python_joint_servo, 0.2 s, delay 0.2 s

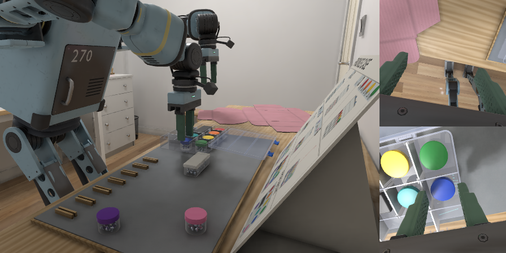R joints 116 28 -114 99 -91 68 -100, 482 -124 55, 0 0 -100, -16 -99 0, 40. L joints 118 46 -96 112 90 -85 56, 472 205 170, 6 -1 -100, -15 -99 0, 90. Torso joints 440. Base. Camera 698 -790 265, -28 92 -26, 96 29 0
right.servo_j([2.026, 0.482, -1.987, 1.731, -1.588, 1.179, -1.739])
right.gripper.move(0.040)
left.servo_j([2.062, 0.809, -1.681, 1.951, 1.564, -1.478, 0.986])
left.gripper.move(0.090)
torso.move(0.440)
base.move(0.000, 0.000, 0.000)

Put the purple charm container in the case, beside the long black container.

right.servo_j([2.097, 0.613, -1.999, 1.808, -1.554, 1.203, -1.813])
right.gripper.move(0.054)
left.servo_j([2.062, 0.807, -1.680, 1.951, 1.565, -1.479, 0.987])
